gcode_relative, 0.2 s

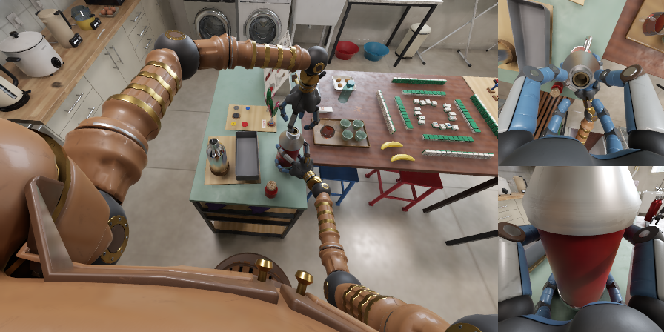R 752 -3 89, 74 66 -15, 39 -60 -70, 145, tips 0 -84 179, 78 4 179, 5 80 179, -81 -4 179. L 751 -5 309, 0 0 -100, 96 -26 0, 74, tips 0 47 179, 47 0 179, 0 -46 179, -47 0 179. Base. Head 16 59. Camera 103 19 980, 48 14 -86, 28 -96 0

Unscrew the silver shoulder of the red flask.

T1 G91 G1 X0.0 Y0.0 Z0.0 A0.0 B0.0 C0.0 S130.4
T1 M100 (thumb) 0.0 0.0 1.0
T2 G91 G1 X0.4 Y-0.3 Z-18.8 A0.0 B0.0 C0.0 S71.4
T2 M100 (thumb) 0.0 -0.6 -0.2
T2 M100 (index) -0.1 0.0 0.0
T2 M100 (middle) -1.0 -0.9 0.0
T2 M100 (ring) 0.8 0.0 0.1
